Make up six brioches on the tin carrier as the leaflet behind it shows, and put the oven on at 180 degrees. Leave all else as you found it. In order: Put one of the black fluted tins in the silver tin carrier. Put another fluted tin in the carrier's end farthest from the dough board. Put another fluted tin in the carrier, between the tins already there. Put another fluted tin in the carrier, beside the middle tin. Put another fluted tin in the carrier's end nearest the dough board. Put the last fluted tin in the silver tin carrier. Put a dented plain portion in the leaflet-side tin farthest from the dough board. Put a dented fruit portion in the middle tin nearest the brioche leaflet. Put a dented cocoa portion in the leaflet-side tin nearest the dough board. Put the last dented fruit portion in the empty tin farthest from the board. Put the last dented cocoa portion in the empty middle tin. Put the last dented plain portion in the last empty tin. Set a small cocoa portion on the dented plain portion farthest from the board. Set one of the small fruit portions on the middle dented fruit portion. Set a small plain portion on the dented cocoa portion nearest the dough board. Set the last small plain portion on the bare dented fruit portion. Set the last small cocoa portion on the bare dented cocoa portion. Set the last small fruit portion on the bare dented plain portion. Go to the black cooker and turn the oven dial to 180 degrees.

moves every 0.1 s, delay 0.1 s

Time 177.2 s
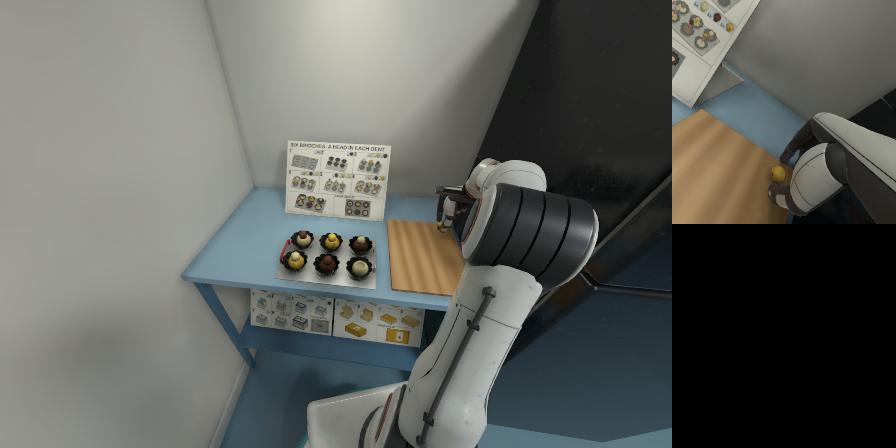C539 R602633415500600500513500599023t521535677i522597679m509562605r486557594l470556585e554543295 E490539

Rt500513500i501487500
Rt500505499i500494498m500500499r500500499l500500499
Rt501505498i501494497m500500495r500500496l500500496
Rt501508498i501492498l501500496
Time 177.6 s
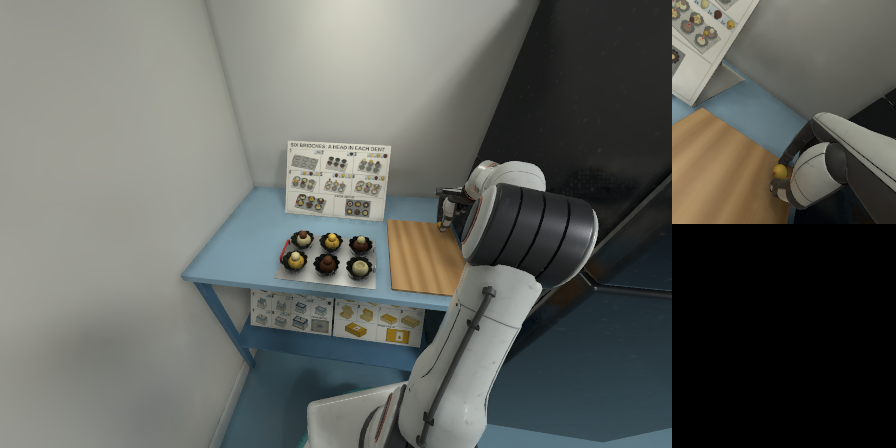C539 R602634415500600500513500599011t521543677i522587678m509563603r486557592l469556583e554543295 E490539

Rm500500495r500500496l501501496
R500497499m500500496r500500496l501501496
R500490499m500500496r500501496
R500481499m500500496r500501497l500501497
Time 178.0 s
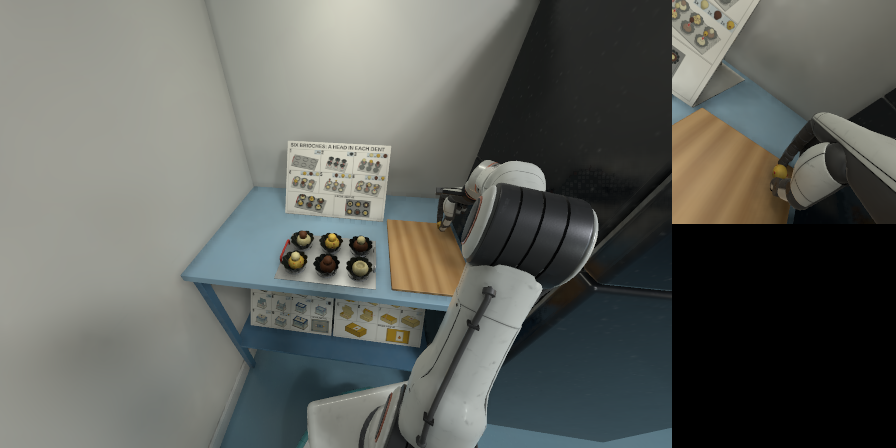C539 R602633415500600500513500599009t521545677i522586679m509563598r486557587l470557578e554543295 E490539

R498468499
R495460497500499500500m500500498r499502498
R483465490500494500500
R471476481499490500500
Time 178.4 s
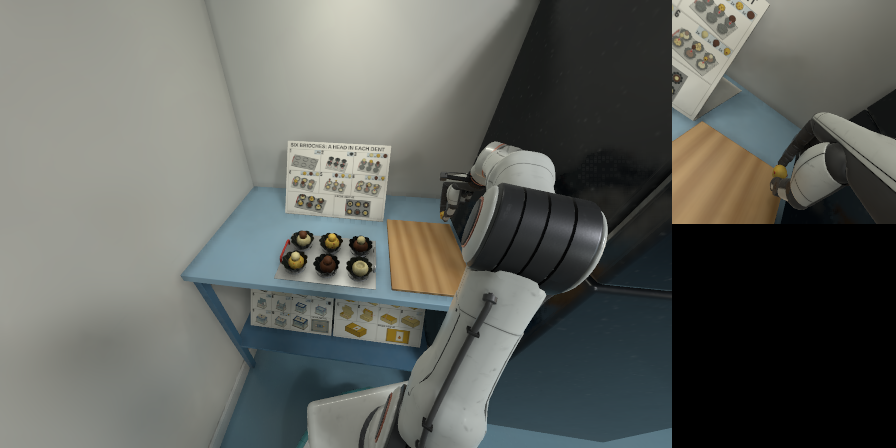C539 R601619414500600501512499599008t521545677i522586679m509563595r486559584l470558576e552541292 E490539

R462488476499487500500
R458497474500485501500
R457501473500485501500
R456502472499485501500
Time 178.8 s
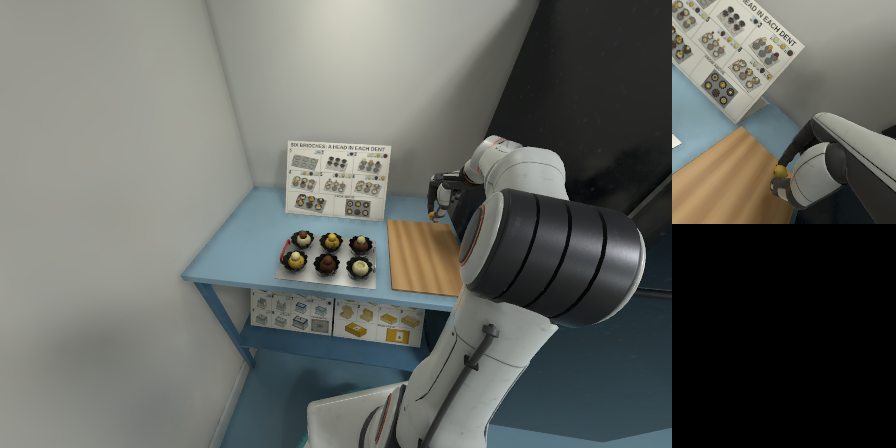C539 R584615404501600501491499600008t521545677i522586678m509563594r486559584l469558576e545537282 E490539

R456502472499485501500
R457502473499485501500
R457501472499485502500
R458501473499485502500
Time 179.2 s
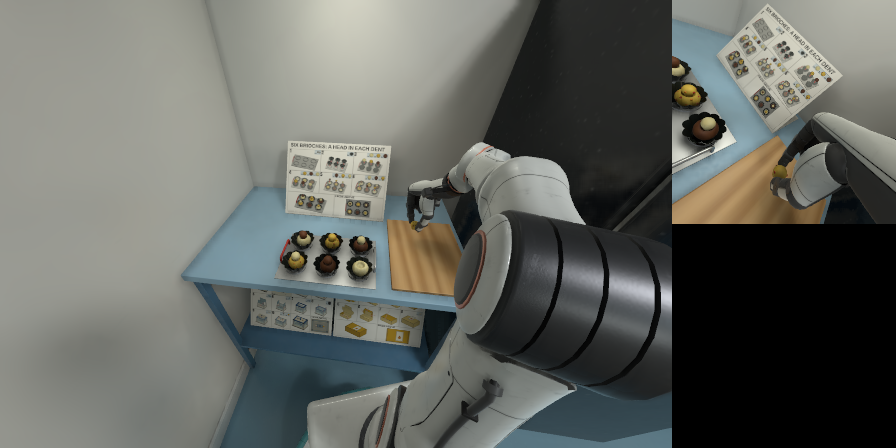C539 R563616390501600501467499594008t521545677i522585678m509563594r486559584l469558576e537534267 E490539

R457502473498485501500
R456502473498485501500
R456501472499485502500
R457501472499485502500
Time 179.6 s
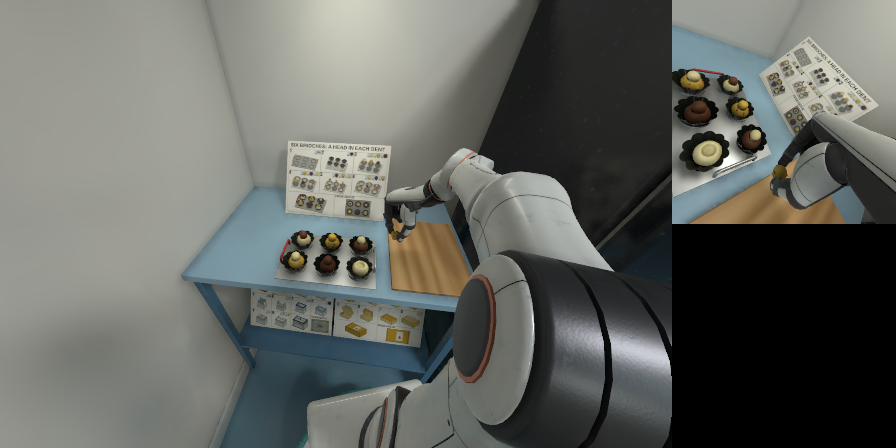C539 R544617379501600501446500584008t521545677i522585678m509563594r486559584l469558576e533534257 E490539

R457502473499485501500
R459502474499485501500
R465502477499487502500
R471501481499490502500
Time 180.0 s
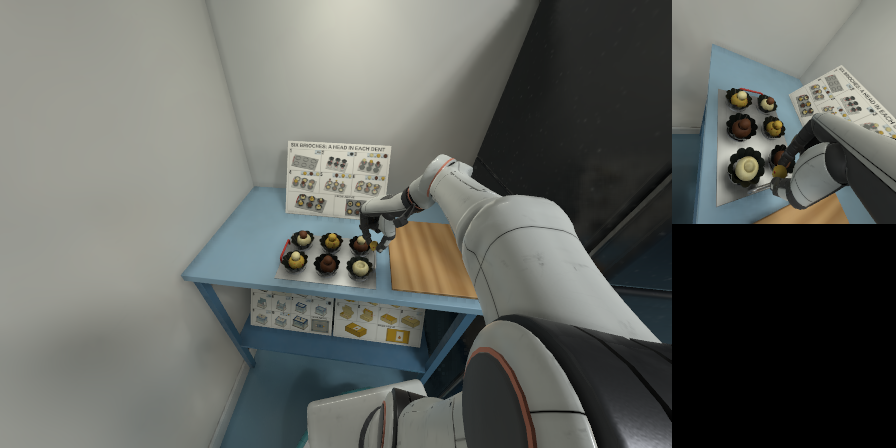C539 R527617368501600501430500571008t521545677i522585678m509563594r486559584l469558576e532535248 E490539

R478501487499493501500
R486501491499495501500
R493501495
R498500499499499501500
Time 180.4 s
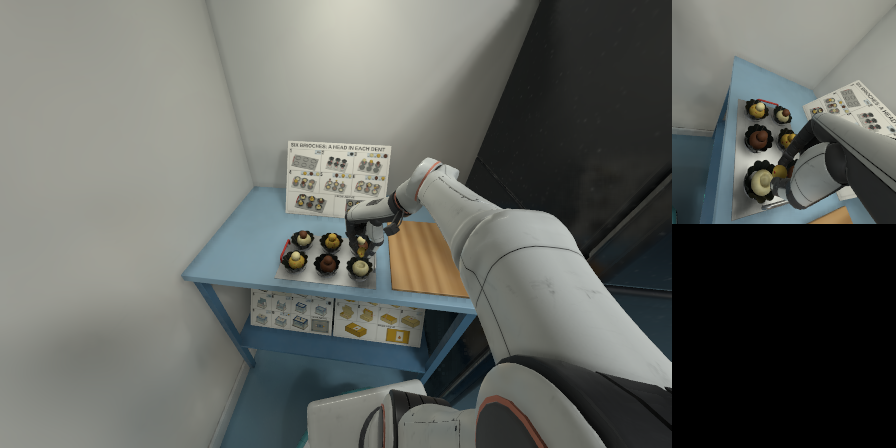C539 R520618363501600501424500565008t521545677i522585678m509563594r486559584l469558576e532535245 E490539

R500500500
hold
R501500500500500501500
hold
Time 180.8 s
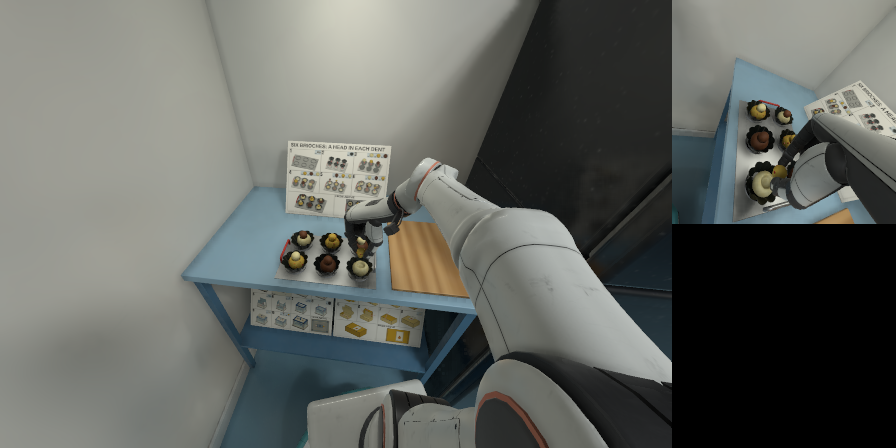C539 R520618363500600500424500565008t521545677i522585678m509563594r486559584l469558576e532535246 E490539

R501504500
R501511499
R502517499
R501520499
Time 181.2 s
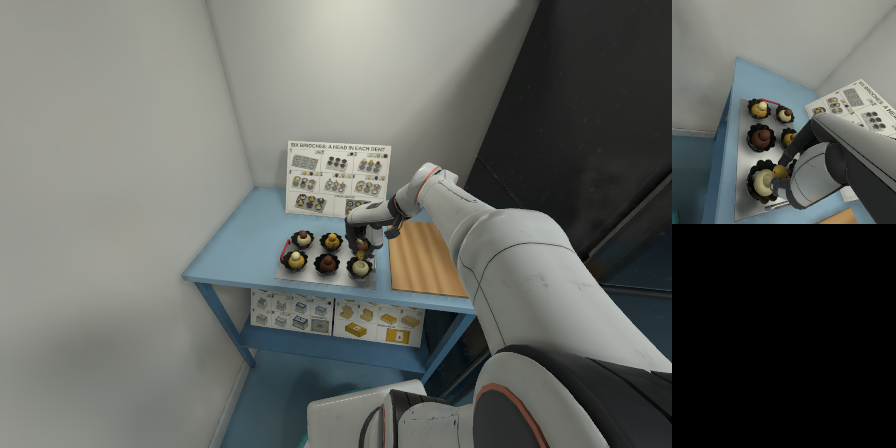C539 R520621363500600500424500565008t521545677i522585678m509563594r486559584l469558576e532535247 E490539

R501519500
R501515500
R500509499t500503499i500498499
Rt499500500i500499500
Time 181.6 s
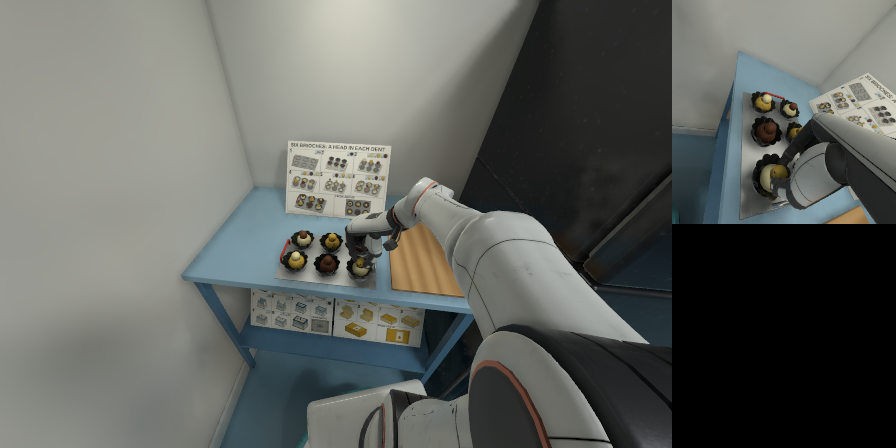C539 R520629363500600500424500565008t521545677i522586678m509563594r486559584l469558576e533535249 E490539

Rt500499500i500501500
Rt500498500i500502500
Rt501498500i500502500
Rt500497500i499503500
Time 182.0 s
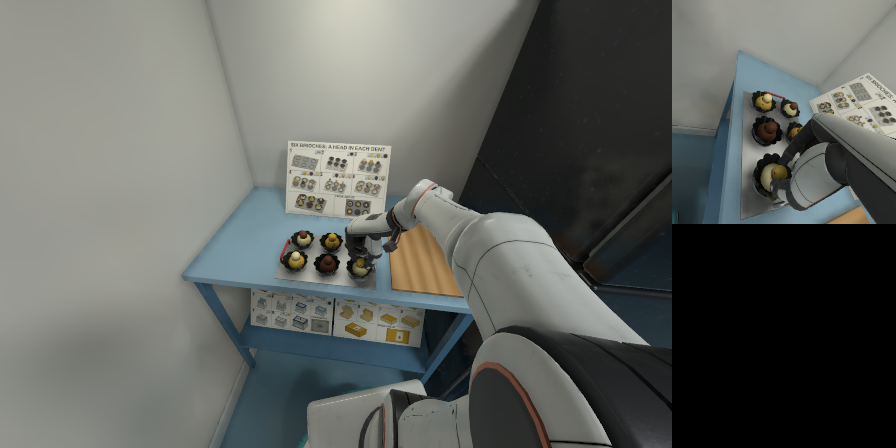C539 R520629363500600500424500565011t521543677i522587679m509563594r486559584l469558576e533535249 E490539

Rt500493500i499509500m500500503r500500503l500499502
Ri499507500m500499507l501497504
Rt501497500m500499507l501497504
Rm499498505r500500503l501498504
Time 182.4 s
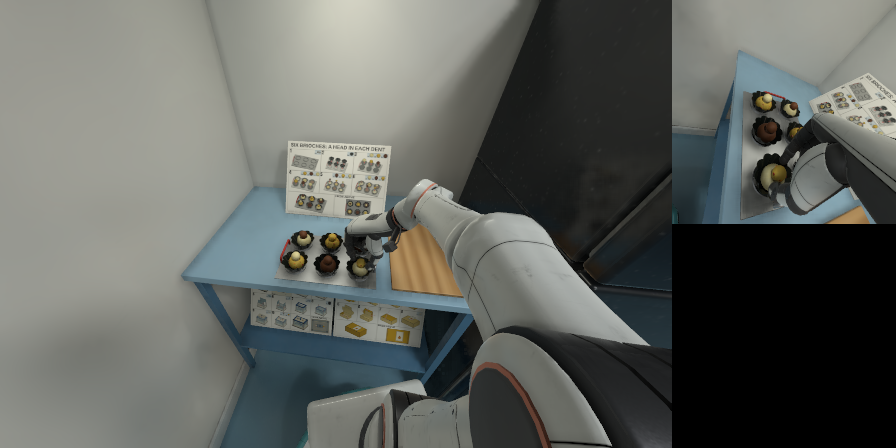C539 R520629363500600500424500565021t521536677i521596679m509562601r486559587l470555580e533535249 E490539

Rt500501500m499500503
Rm500501503r500500503l501500502
Rr500500503l501501502
hold
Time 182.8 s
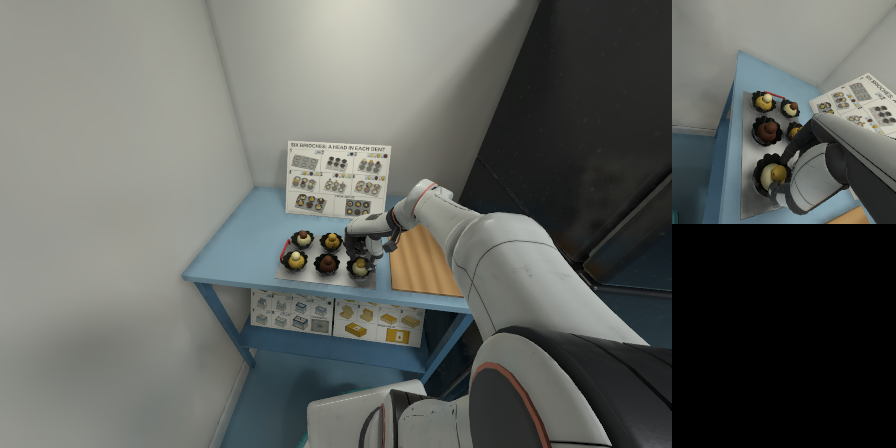C539 R520629363500600500424500565020t521537677i521596679m509562604r486559590l470554582e533535249 E490539

Rr500499502l500501502
Rm499500501
Rr500499501
Rr500499501
hold
R501500500
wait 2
Ri500500499
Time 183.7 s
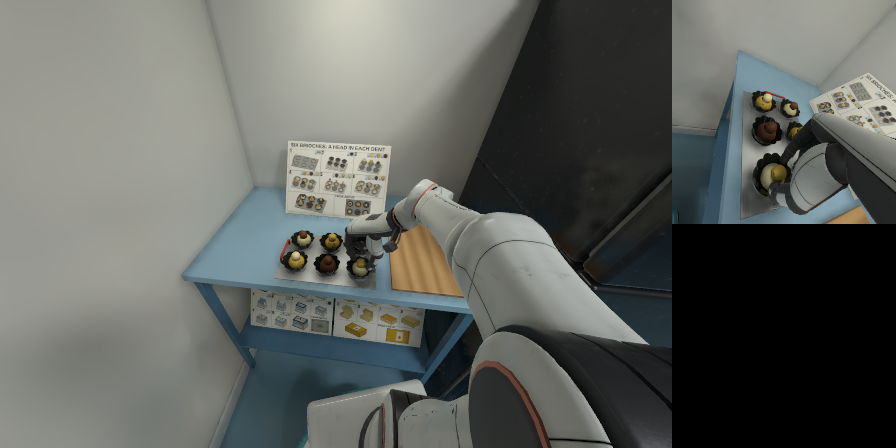C539 R520629363500600500424500565020t521537677i521596678m509562605r486557594l470555585e533535249 E490539

hold
R501498500i501500500
R501491500
R501481500m499500500
R502468501
R506460501499501500500t500498500i499502500
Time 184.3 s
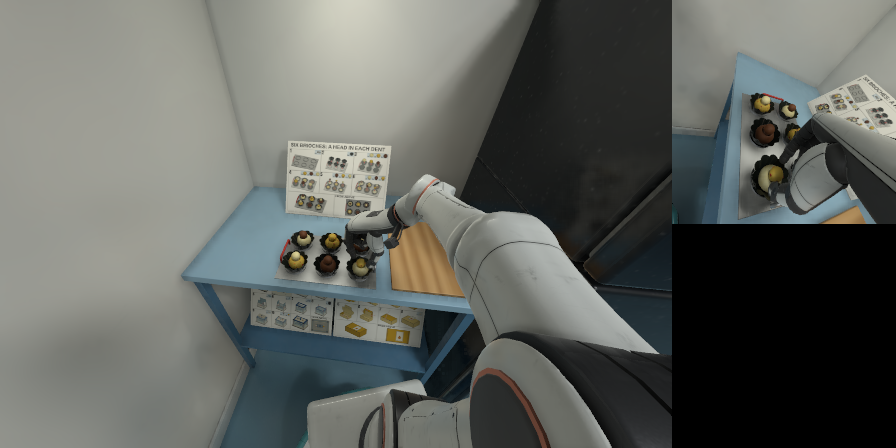C539 R521623363500600500424500565020t521537677i523596678m508562606r486557594l470555585e532535247 E490539

R517462502499505500500t500492500i499508500
R528469503499511500500t500491500i500509500
R538478503499515500500
R544483504500517500500
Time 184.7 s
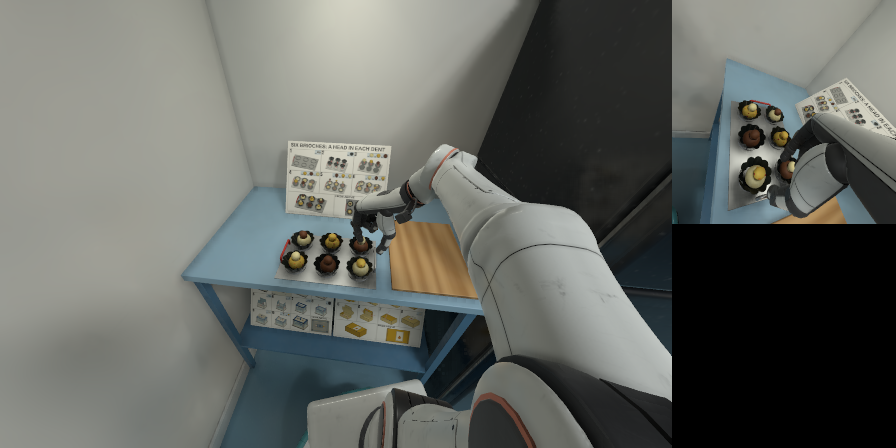C539 R529608364500600500432500573032t521529677i523604678m508562606r486557594l470555585e530536244 E490539

R546486505500517500500
R548486505499518499500i499500500
R548487504499518499500i498500500m501500500
R548487504500518499500
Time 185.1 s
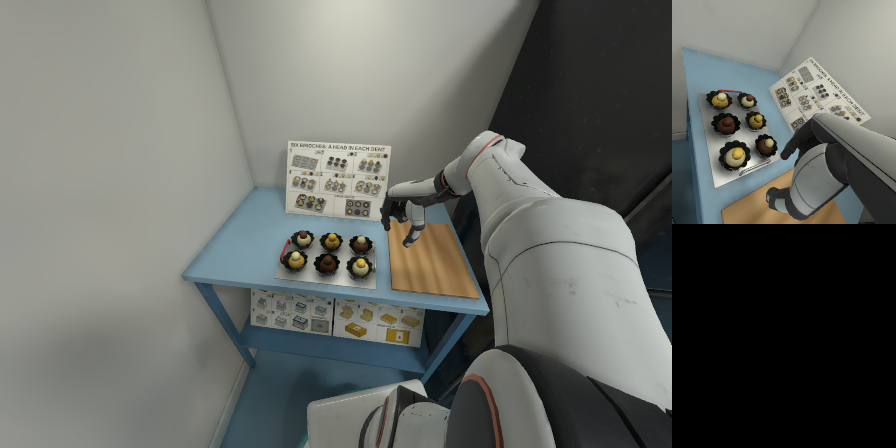C539 R550602366498600500454499589034t521528677i523605678m508562606r486557594l470555585e527535247 E490539

R547487504500517498500
R545487504499517498500
R540488504500515498500
R533491503500512499500
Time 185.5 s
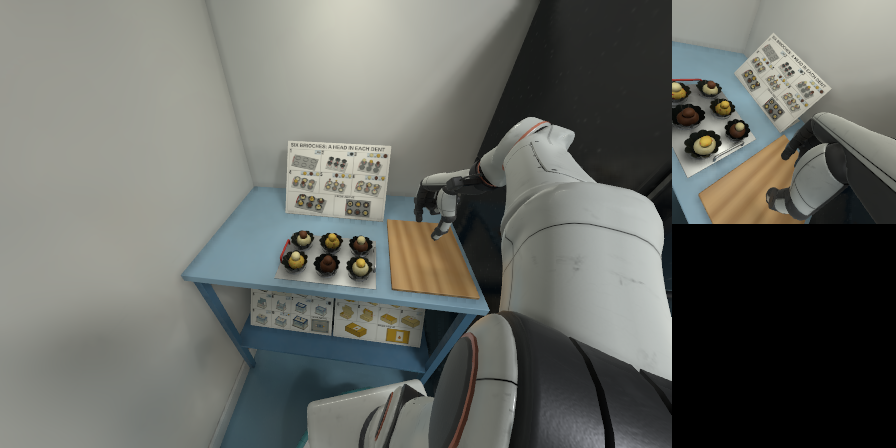C539 R567596368498600500475500597035t521528677i521605678m509562605r486557594l470555585e527535250 E490539

R524494502500509499500
R516495501500506498500
R507497501500503498500
hold
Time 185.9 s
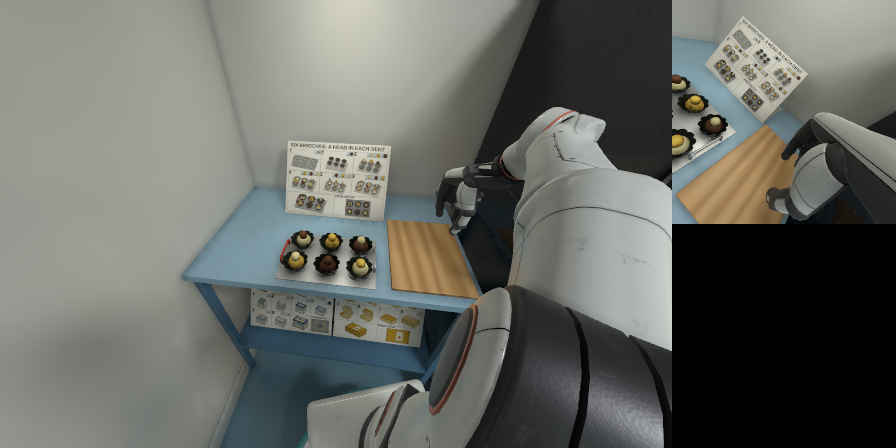C539 R578593369499600500490500599035t521528677i521605678m509562605r486557594l470555585e528534253 E490539

hold
R500500499
E499500
E488498
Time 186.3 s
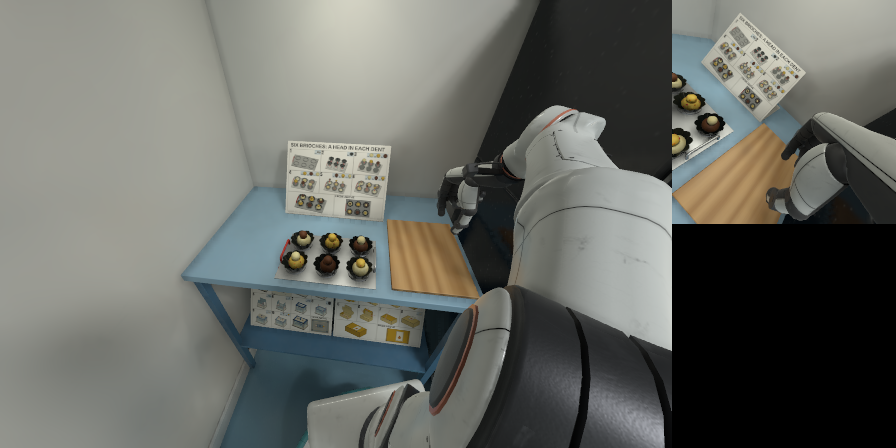C539 R579593369500600500490500600035t521528677i521605678m509562605r486557594l470555585e528534253 E490539

E467496
E440492
E411489
E386485
